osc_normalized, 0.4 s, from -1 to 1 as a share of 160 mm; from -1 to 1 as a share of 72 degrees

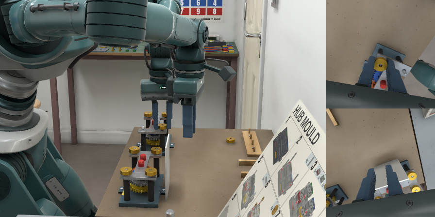R 370 -224 151, 0 0 -100, -29 -96 0, 21. L 327 12 87, 0 -1 -100, -100 -4 0, 23. Base. Camera 248 -1188 485, 6 96 -28, 100 -7 -1

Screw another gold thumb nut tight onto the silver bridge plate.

[0.000, 0.000, 0.000, 0.000, 0.000, 0.000, 0.62, -0.002, -0.002, -0.001, 0.000, 0.001, -0.042, 0.40, 0.000, 0.000, 0.000]
